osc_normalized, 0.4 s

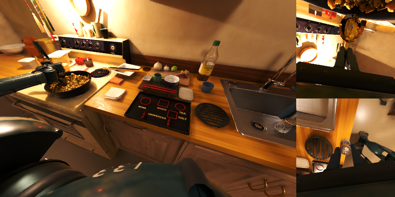R 403 -299 187, 1 0 -100, -91 -42 -1, 28. L 470 788 159, 61 79 -13, -79 61 -1, 8. Base. Head 20 42. Camera 108 29 421, 70 25 -67, 34 -94 0

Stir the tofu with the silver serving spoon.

[0.000, 0.000, 0.000, 0.000, 0.000, 0.000, 0.66, 0.020, 0.053, -0.042, -0.001, 0.000, -0.043, 1.00, 0.000, 0.000, 0.000, 0.000, 0.000]
